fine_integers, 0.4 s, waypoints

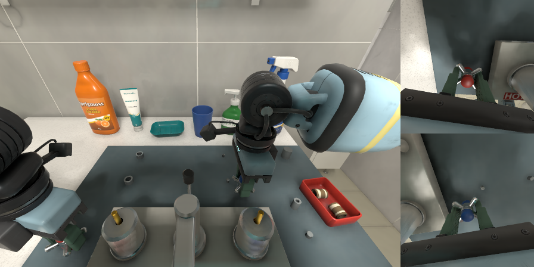R 461 -96 49, 0 1 -100, 100 3 0, 31. L 348 231 47, 0 0 -100, -19 -98 0, 31. Base. Camera 221 0 360, 82 0 -58, 0 -100 0
46141,-9575,4921,-21836,-22515,-41,3124,34784,23075,4689,31262,-2959,37,3124,0,0,0

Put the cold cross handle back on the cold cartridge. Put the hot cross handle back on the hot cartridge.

40005,-9096,13648,-16959,-26416,-121,2145,34730,18338,13471,30492,-7730,61,2133,-2,0,0
